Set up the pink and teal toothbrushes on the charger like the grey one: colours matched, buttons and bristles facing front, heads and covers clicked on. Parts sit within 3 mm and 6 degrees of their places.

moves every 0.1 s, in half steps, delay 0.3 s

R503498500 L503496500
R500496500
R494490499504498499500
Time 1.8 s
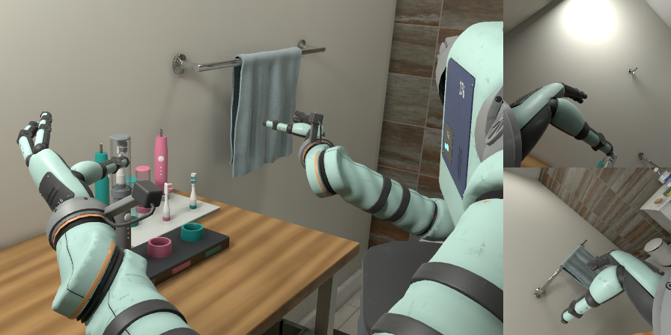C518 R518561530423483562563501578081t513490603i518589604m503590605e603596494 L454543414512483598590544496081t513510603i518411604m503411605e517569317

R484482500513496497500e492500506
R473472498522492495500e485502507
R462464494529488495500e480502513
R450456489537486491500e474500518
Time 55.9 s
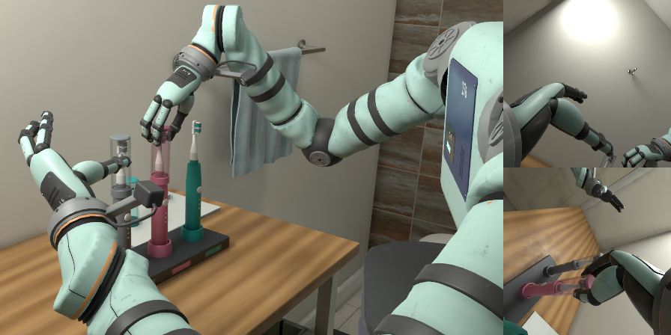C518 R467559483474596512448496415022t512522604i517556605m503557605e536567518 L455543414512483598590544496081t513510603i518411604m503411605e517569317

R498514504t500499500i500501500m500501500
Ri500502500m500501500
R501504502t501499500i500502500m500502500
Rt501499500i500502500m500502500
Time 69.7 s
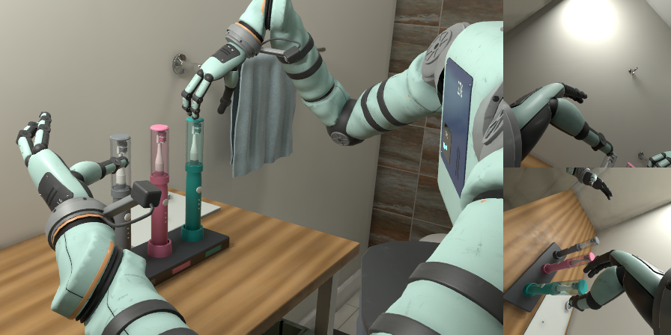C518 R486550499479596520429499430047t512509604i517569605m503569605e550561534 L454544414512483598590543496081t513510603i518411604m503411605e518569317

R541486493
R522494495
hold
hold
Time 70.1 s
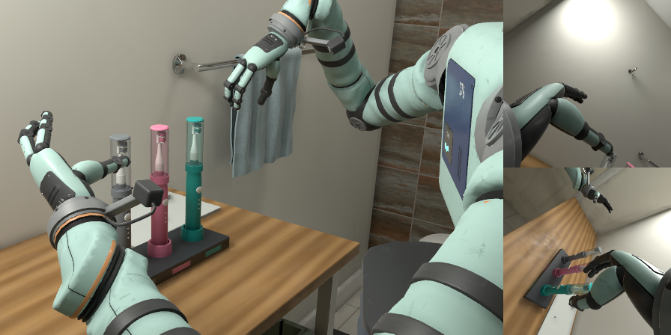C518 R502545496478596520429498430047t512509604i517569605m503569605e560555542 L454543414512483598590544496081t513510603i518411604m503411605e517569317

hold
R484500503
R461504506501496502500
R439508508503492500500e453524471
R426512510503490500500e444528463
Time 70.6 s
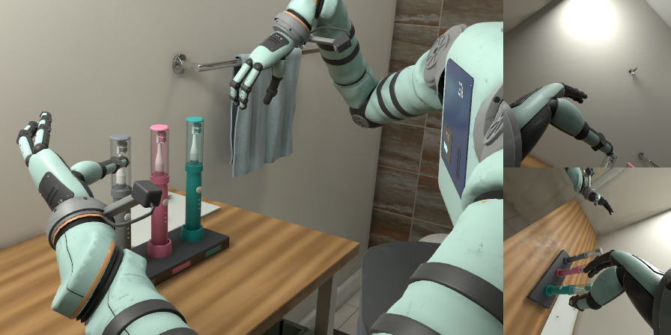C518 R503545496479596519429499430047t512509604i517569605m503569605e562554543 L454544414512483598590543496081t513510603i518411604m503411605e517569317

R428512509501490502500e450524463
R439510508503492503500e458520467
R457506507503494503500e469514474
R474504503e479510481
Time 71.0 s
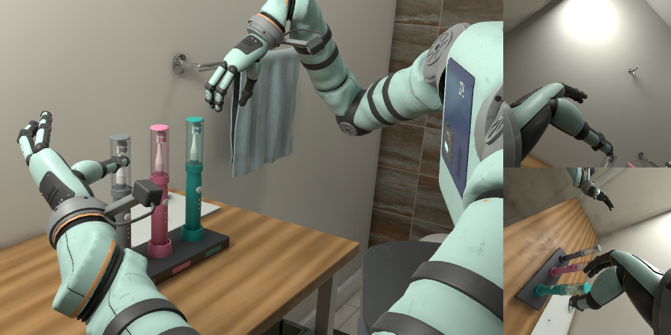C518 R491547498479596519433500426047t512509604i517569605m503569605e553557538 L454544414512483598590543496081t513510603i518411604m503411605e517569317

R488502502e488506489 L504496499
R497498500501500502500e495504494
hold
hold
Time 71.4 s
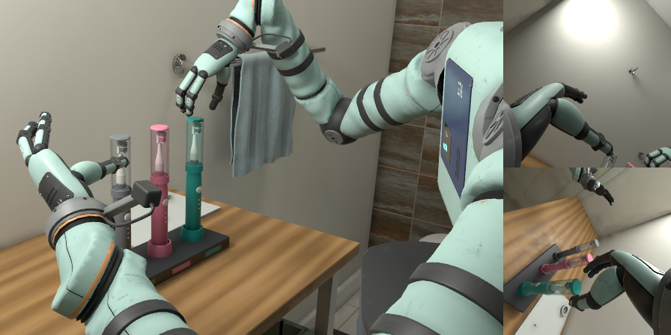C518 R480550500477596519436500423047t512509604i517569605m503569605e547560533 L454544414512483598590543496081t513510603i518411604m503411605e518569317

R501508502t500503500i500497500m500497500
R498520504i500499500m500499500
R497526503t501507500i500496500m500498500
R500526500t500504500i500496500m500495500
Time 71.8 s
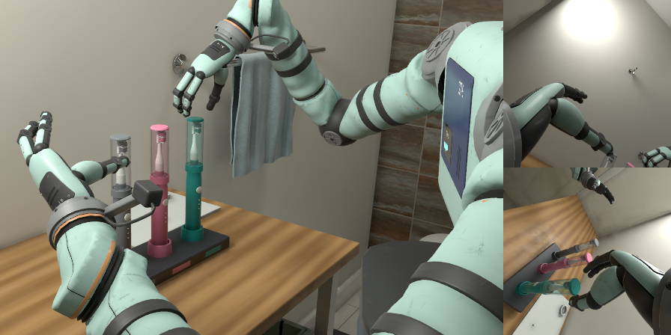C518 R479550500477595519436500423047t512509604i517569605m503569605e546560532 L454544414512483598590544496081t513510603i518411604m503411605e518569317

R502520499t500504500i500495500
R504514499t500504500i500495500m500495500e502518486
R503506500t500504500i500495500m500495500
R502500499t500504500i500495500m500495500
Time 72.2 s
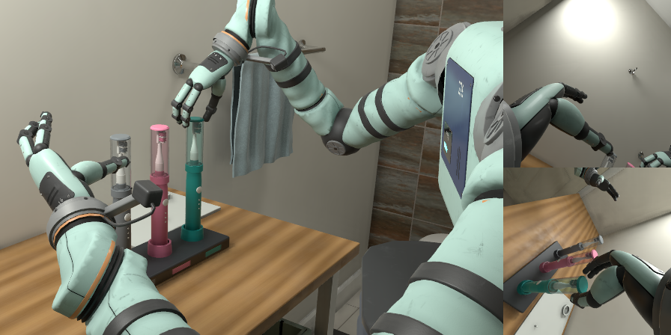C518 R479556500477595519436500423039t513514605i517565605m503566605e548565530 L454544414512483598590543496081t513510603i518411604m503411605e518569317

Rt500504500i500495500m500495500
Rt500504500i500495500m500495500
Rt500499500i500499500m500494500
Rt500504499i500497499m500499499
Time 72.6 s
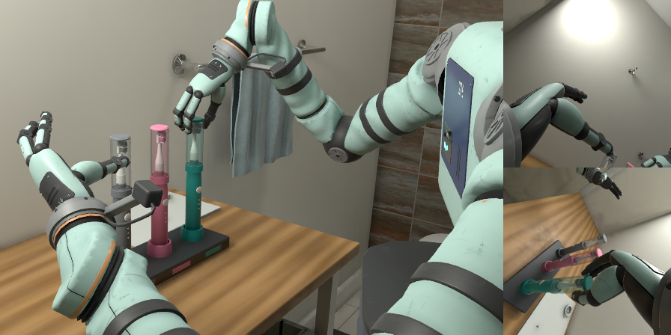C518 R479558500477595519436500423029t513518605i517559605m503560605e548568528 L454544414512483598590544496081t513510603i518411604m503411605e518569317

Rt501509498i500495499m500499499
Ri500496499
Rm500498499
Rt500508499i500495499m500497499
Rt500506499
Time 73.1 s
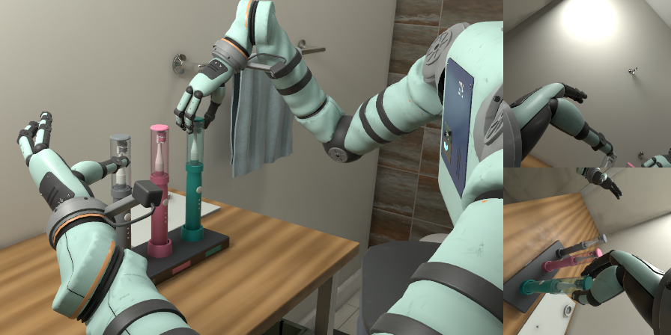C518 R479558500477595519436500423026t513519605i518557605m503557605e548568528 L454544414512483598590543496081t513510603i518411604m503411605e518569317

R503496500500502500500t500505499i500496499m500498499
hold
R502498499500502500500t500506499
hold
hold
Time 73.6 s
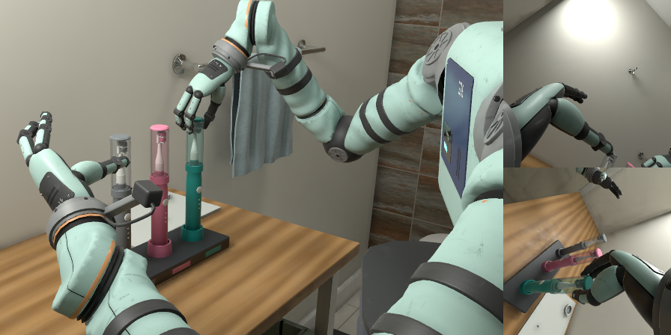C518 R479558500477595519436500424025t513519605i518557605m503557605e548568528 L454544414512483598590543496081t513510603i518411604m503411605e518569317

hold
R502496499500504500500
R502496499500506500500
hold
hold
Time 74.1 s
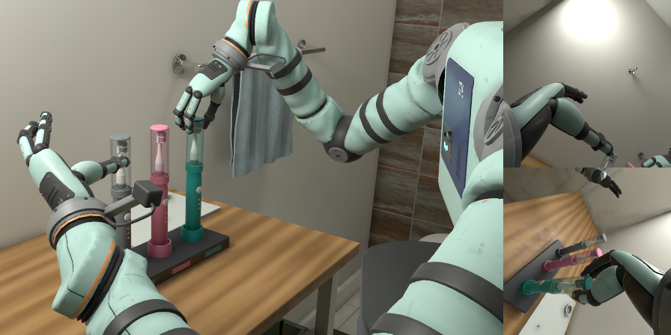C518 R479558500477595519435500424025t513519605i518557605m503557605e548568528 L454544414512483598590543496081t513510603i518411604m503411605e518569317

R503496500501504502500
R503496500501506502500
R503496497500504500500
hold
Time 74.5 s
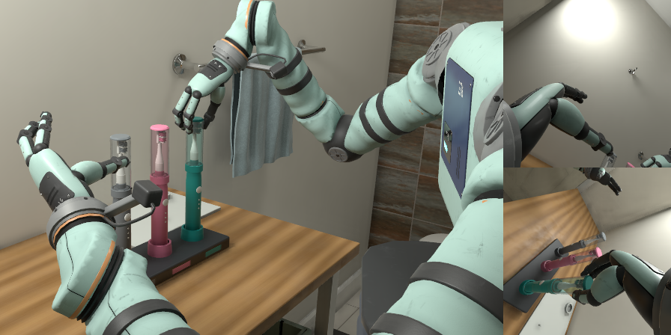C518 R478558500478595520433500426025t513519605i518557605m503557605e548567528 L454544414512483598590543496081t513510603i518411604m503411605e518569317

hold
R503496500500498500500
R503496500500496500500
hold
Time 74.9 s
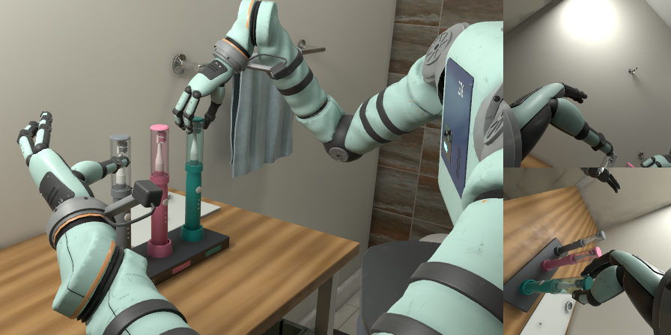C518 R479558500478595521431500428025t513519605i518557605m503557605e549567528 L454544414512483598590543496081t513510603i518411604m503411605e518569317

hold
Rt500505499i500498499m500499500
Rt500502500i500499500
Rt500499500i500501500m500501500
Rt500498500i500501500m500501500
R502498499t500498500i500502500m500502500
Rt500498500i500503500m500503500
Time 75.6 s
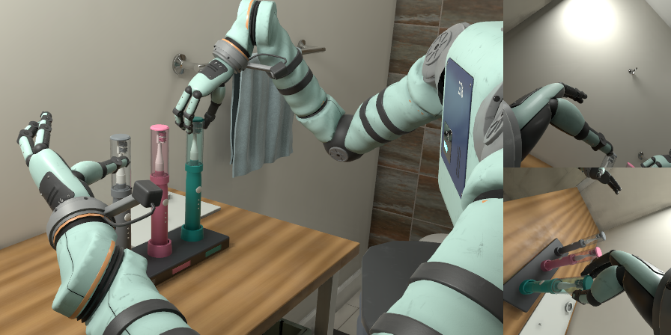C518 R479558500478595521432500427026t513519605i518557605m503557605e549567528 L454544414512483598590543496081t513510603i518411604m503411605e518569317

Rt500495500i500506500m500506500
Rt500495500i500507500m500507500
hold
hold
hold
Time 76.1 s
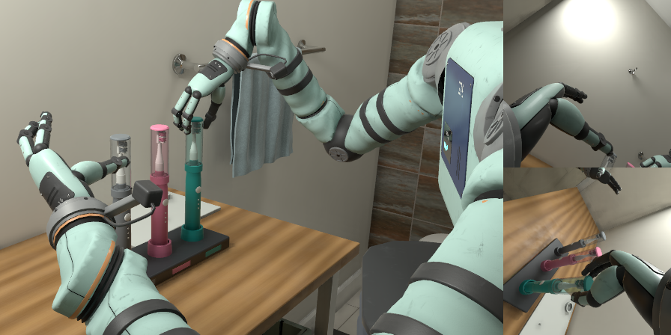C518 R478558500478595521432500427035t512515605i518562605m503562605e549567528 L454544414512483598590543496081t513510603i518411604m503411605e518569317

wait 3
Rt500507500i500495500m500495500
R501496502
Rt500506500i500495500m500495500
Rt500505500i500495500m500495500
Rt500505500i500495500m500495500
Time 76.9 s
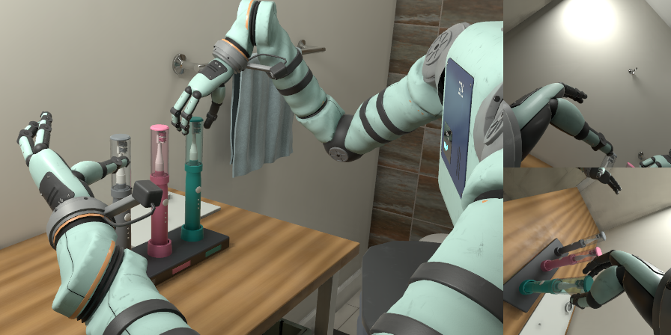C518 R478558500478595521432500427042t512512605i518566605m503566605e549567528 L454544414512483598590543496081t513510603i518411604m503411605e518569317

Rt500505500i500495500m500494500
Rt500501500i500499500m500499500
Rt501506498i500497499m500499499
Rt501509498i499496499m500499499
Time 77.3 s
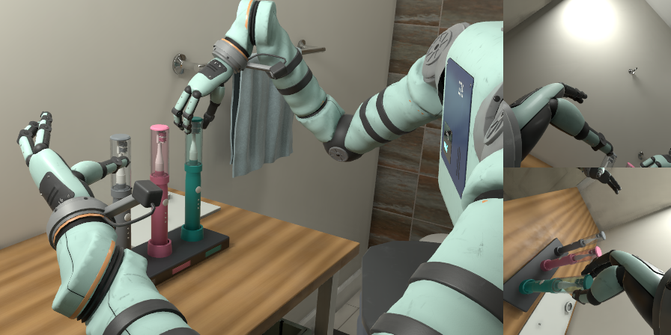C518 R478558501478595521432500427027t512520605i518560605m503560606e549567528 L454544414512483598590543496081t513510603i518411604m503411605e518569317

Rm500498499
Ri500494499m500496499
Rt500505499i500495499m501497499
hold
Rt500506499i500496499
R502498499500498500500
hold
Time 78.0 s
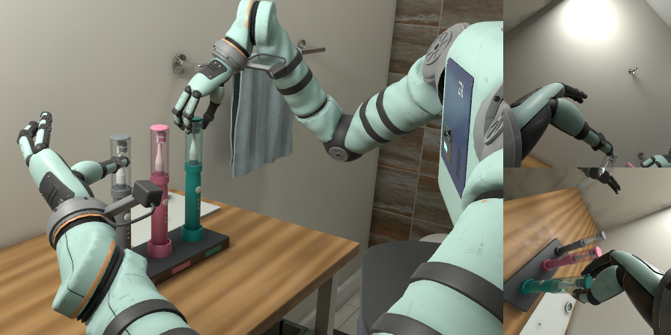C518 R478558501478595521432500427025t513521605i518558606m503558605e549567528 L454544414512483598590544496081t513510603i518411604m503411605e518569317

hold
Rt500505499i500498500m500498500
Rt500502500i500499500m500499500
Rt500499500i500501500m500501500
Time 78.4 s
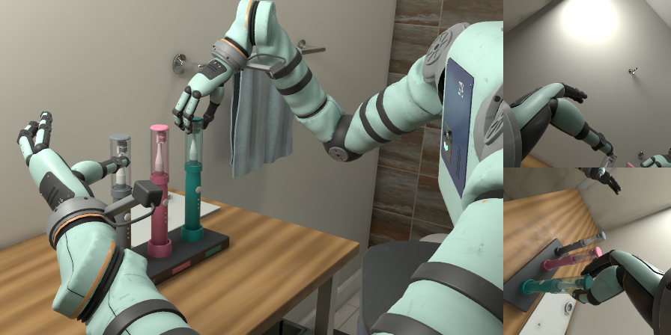C518 R478558500478595520433500426025t513520605i518558605m504558605e548567528 L454544414512483598590544496081t513510603i518411604m503411605e518569317

Rt500498500i500501500m500501500
Rt500498500i500502500m500502500
Rt500498500i500503500m500503500
Rt500495500i500506500m500506500
Rt500494500i500506500m500506500
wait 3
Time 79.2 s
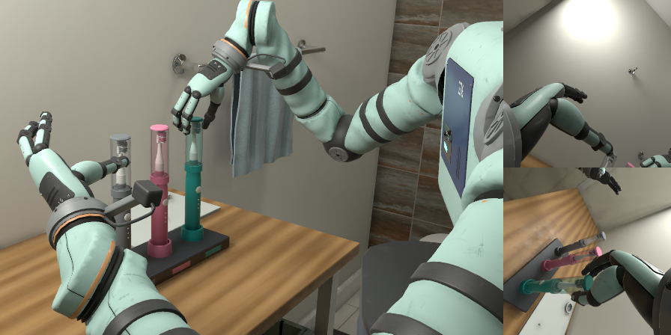C518 R478558500478595520433500426035t512515605i518563606m504563606e548567528 L454544414512483598590543496081t513510603i518411604m503411605e518569317

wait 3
R504478499
R509460498
R536458494e507472525
R565464489e529476533
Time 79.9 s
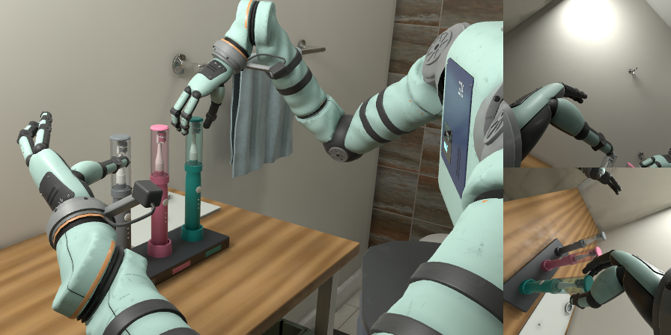C518 R478558500478595520433500426042t512512605i518566606m504566606e549567528 L454544414512483598590543496081t513510603i518411604m503411605e518569317

R581470486e544474539
R585474488e550474540
R575480488e545476533
R562484488e534478524
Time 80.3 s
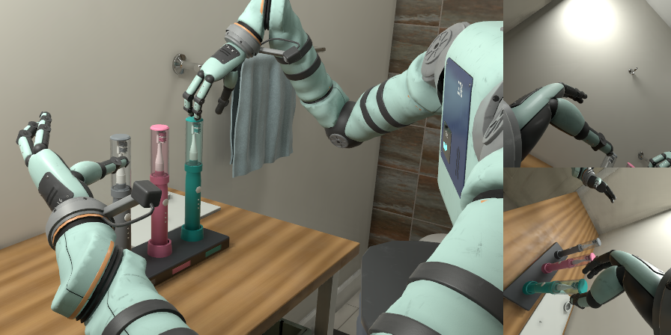C518 R485550499477595521433500426042t512512605i518566606m504566606e551561534 L454544414512483598590543496081t513510603i518411604m503411605e518569317

R545488492e527484517
R531490493
R517494496
hold
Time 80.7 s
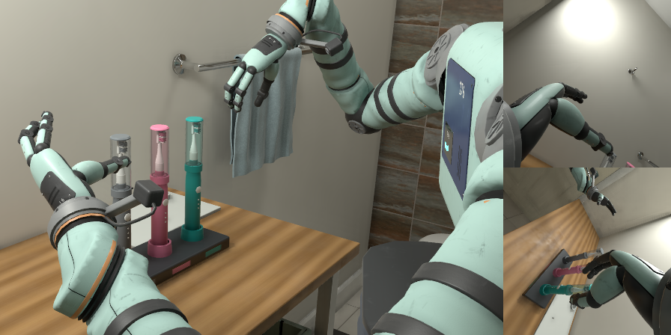C518 R502546497477595521433500426042t512512605i518566606m504566606e561556541 L454543414512483598590544496081t513510603i518411604m503411605e517569317

hold
hold
hold
hold
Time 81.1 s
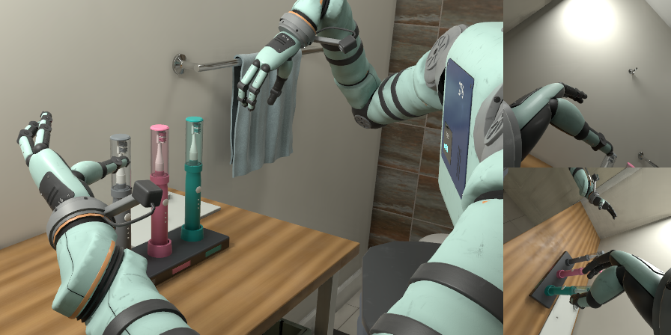C518 R506545496478595520433500426042t512512605i518566606m504566606e563554543 L454544414512483598590544496081t513510603i518411604m503411605e517569317

hold
hold
hold
hold
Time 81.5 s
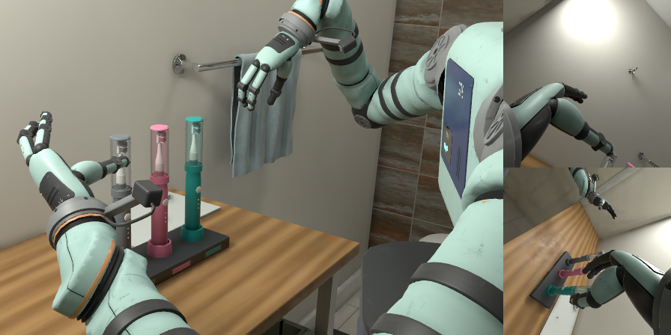C518 R506545496478595520433500426042t512512605i518566606m504566606e563554543 L454544414512483598590543496081t513510603i518411604m503411605e517569317

hold
hold
hold
hold
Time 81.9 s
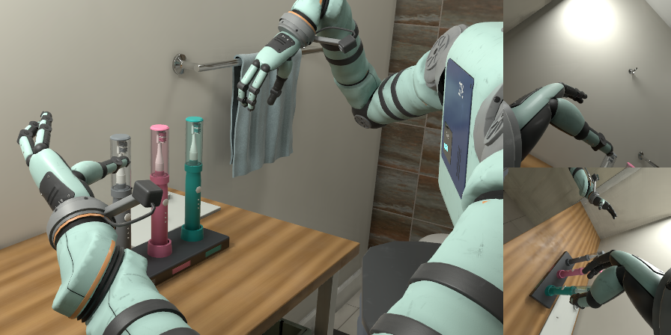C518 R506545496478595520433500426042t512512605i518566606m504566606e563554543 L454544414512483598590544496081t513510603i518411604m503411605e517569317

done
